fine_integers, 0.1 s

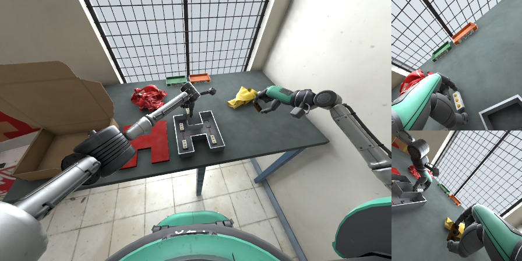R 546 -319 130, 33 21 -92, 78 48 39, 25, tips 14 18 124, 15 71 125, 6 45 63, -10 43 56, -22 41 50. L 653 -10 16, 0 0 -100, -98 -21 0, 38, tips 15 -11 125, 15 -84 126, 6 -43 75, -10 -40 66, -21 -39 60. Base. Head -4 46. Camera 128 -6 520, 61 -5 -79, -7 -100 1
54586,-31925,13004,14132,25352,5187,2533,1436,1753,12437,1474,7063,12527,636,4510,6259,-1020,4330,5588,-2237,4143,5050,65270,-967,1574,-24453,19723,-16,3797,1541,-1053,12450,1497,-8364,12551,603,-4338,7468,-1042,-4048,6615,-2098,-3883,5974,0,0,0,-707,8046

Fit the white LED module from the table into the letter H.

54592,-31930,13030,14131,25351,5189,1000,1641,3891,11985,1799,4927,11934,634,4512,6250,-1034,4255,5646,-2193,4143,5093,65332,-992,1287,-24449,19724,-27,3764,1544,-1043,12449,1423,-8340,12552,602,-4339,7398,-1056,-4055,6622,-2113,-3906,6010,-2,0,4,-705,8045
